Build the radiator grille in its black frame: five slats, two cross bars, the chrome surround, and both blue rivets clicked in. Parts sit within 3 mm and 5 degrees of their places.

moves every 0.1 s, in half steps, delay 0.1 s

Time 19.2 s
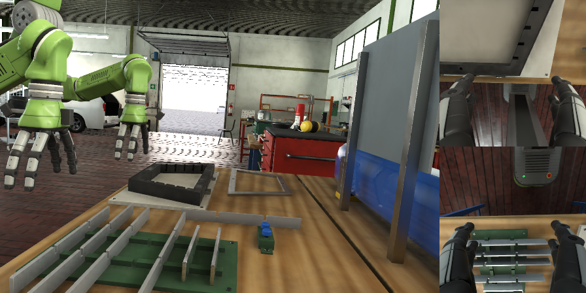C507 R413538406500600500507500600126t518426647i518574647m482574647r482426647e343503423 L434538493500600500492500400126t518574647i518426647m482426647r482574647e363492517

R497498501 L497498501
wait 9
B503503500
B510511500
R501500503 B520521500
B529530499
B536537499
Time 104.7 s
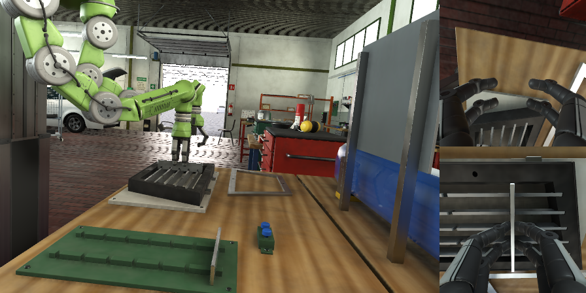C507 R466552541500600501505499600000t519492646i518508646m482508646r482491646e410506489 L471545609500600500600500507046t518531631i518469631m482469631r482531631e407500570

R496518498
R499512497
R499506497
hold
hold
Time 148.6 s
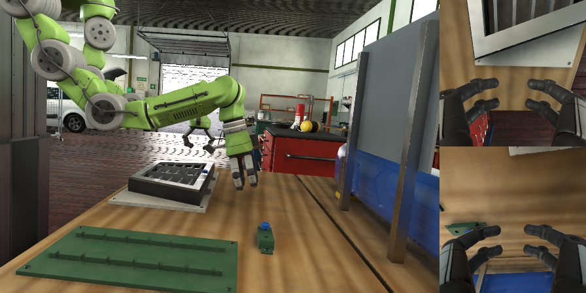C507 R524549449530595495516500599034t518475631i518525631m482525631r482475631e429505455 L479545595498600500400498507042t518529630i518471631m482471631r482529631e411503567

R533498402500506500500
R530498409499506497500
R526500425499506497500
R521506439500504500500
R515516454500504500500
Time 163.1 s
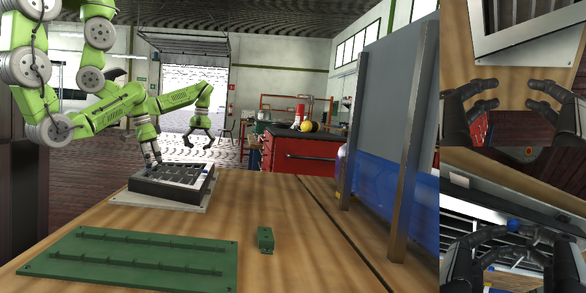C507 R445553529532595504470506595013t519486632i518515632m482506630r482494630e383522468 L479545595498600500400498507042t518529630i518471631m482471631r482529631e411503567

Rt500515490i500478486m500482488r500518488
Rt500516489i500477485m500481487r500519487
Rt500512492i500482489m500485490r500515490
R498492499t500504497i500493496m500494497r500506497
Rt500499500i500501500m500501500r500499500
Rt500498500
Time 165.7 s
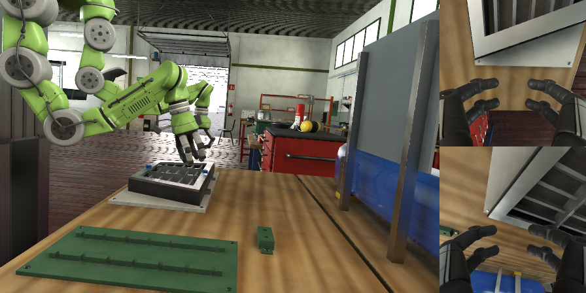C507 R484540475531595504470506595046t519469631i518531630m482531630r482469630e398519460 L479545595498600500400498507042t518529630i518471631m482471631r482529631e411503567

R498500404
R490500402
R486498402
R480498401
R473500402
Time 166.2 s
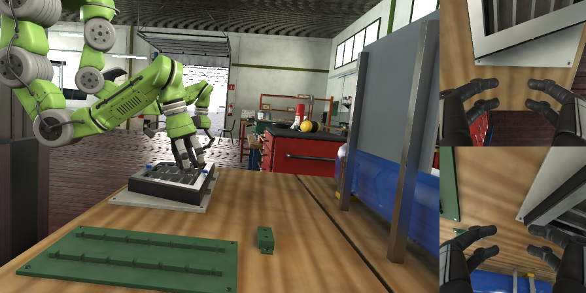C507 R482540449532595505470506595046t519469631i518531630m482531630r482469630e396519454 L479545595498600500400498507042t518529630i518471631m482471631r482529631e411503567

R467500408
R466498414
R468498429
R472500442
R478500459
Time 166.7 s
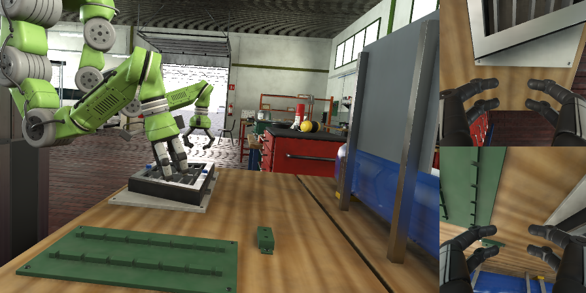C507 R474540426532595505470506595046t519469631i518531630m482531630r482469630e392519449 L479545595498600500400498507042t518529630i518471631m482471631r482529631e411503567

R484500474
R490498485
hold
R496500498
R498500499
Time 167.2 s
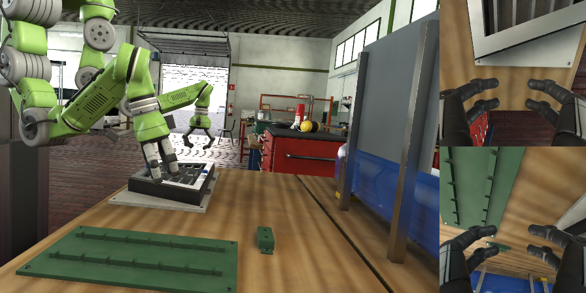C507 R471540421532595504470506595046t519469631i518531630m482531630r482469630e392519449 L479545595498600500400498507042t518529630i518471631m482471631r482529631e411503567

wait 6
R499498502
hold
hold
hold
hold
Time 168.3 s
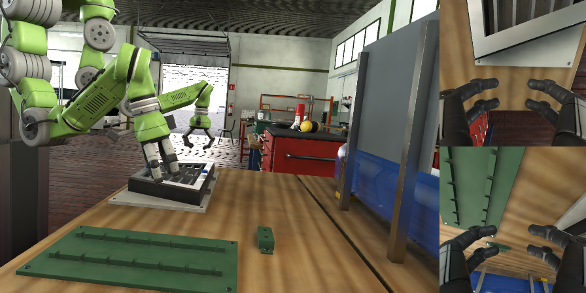C507 R472540421532595504470506595046t519469631i518531630m482531630r482469630e392519449 L479545595498600500400498507042t518529630i518471631m482471631r482529631e411503567

hold
hold
hold
hold
hold
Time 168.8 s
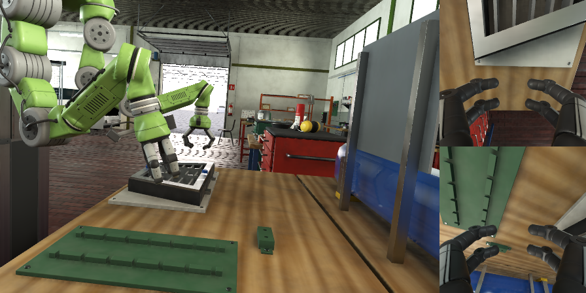C507 R472540421532595504470506595046t519469631i518531630m482531630r482469630e392519449 L479545595498600500400498507042t518529630i518471631m482471631r482529631e411503567

done
